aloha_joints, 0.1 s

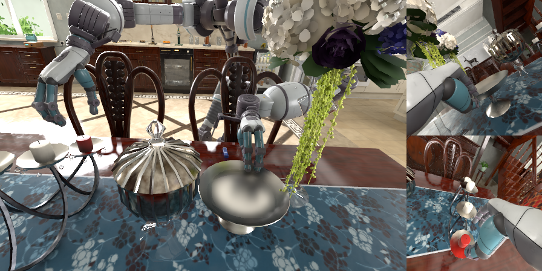R joints 113 6 -94 62 -117 57 -123, 929 175 218, -1 9 -100, 99 17 0, 70, tips 21 13 153, 30 103 154, 6 103 154. L joints 15 60 -13 117 -29 -70 92, 646 568 104, 53 45 -72, -54 -47 -69, 5, tips 22 -43 154, 29 -65 155, 6 -72 155. Torso joints 463. Camera 1070 756 441, -66 -57 -49, -67 74 4
[0.263, 1.040, -0.221, 2.043, -0.514, -1.216, 1.611, 0.04, 0.022, -0.043, 0.154, 0.029, -0.065, 0.155, 0.006, -0.072, 0.155, 1.967, 0.111, -1.643, 1.083, -2.039, 1.001, -2.152, 0.59, 0.021, 0.013, 0.153, 0.030, 0.103, 0.154, 0.006, 0.103, 0.154, 0.463]

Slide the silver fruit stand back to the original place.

[0.260, 1.042, -0.219, 2.050, -0.511, -1.222, 1.609, 0.21, 0.022, -0.034, 0.153, 0.029, -0.082, 0.155, 0.006, -0.082, 0.154, 2.000, 0.147, -1.632, 1.147, -2.021, 1.041, -2.140, 0.59, 0.021, 0.012, 0.153, 0.030, 0.104, 0.154, 0.005, 0.104, 0.154, 0.462]
